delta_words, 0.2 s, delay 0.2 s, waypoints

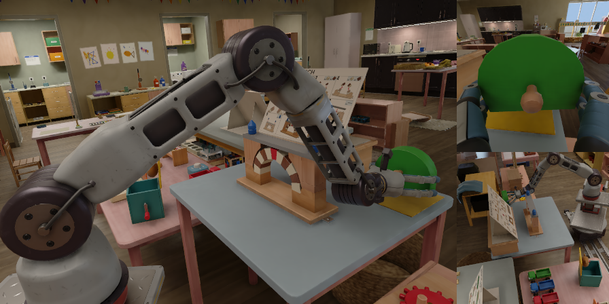R 458 373 770, 78 22 59, 60 0 -80, 126, tips 19 -81 142, 18 79 143, -18 80 143, -18 -82 141. Base. Camera 472, -3 31 95, 100 9 0

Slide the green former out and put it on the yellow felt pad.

R right 15 down 28 away 83 tipaway 1 ccw 4t500516506i500477507m500477507r500527509 B500500500
